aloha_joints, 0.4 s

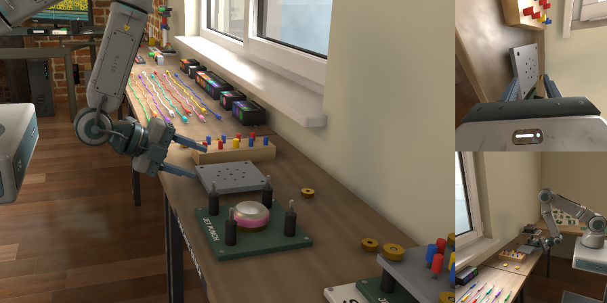R joints -11 57 -9 146 1 -87 -81, 503 10 63, 91 3 -42, 42 1 91, 52. Torso joints 528. Base. Camera 327 -883 428, 25 90 -35, 96 -26 2
[-0.192, 1.000, -0.157, 2.540, 0.014, -1.523, -1.415, 0.47, 0.528, 0.000, 0.000, 0.000]

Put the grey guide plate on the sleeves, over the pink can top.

[-0.184, 1.064, -0.160, 2.475, 0.004, -1.524, -1.411, 0.47, 0.528, 0.000, 0.000, 0.000]
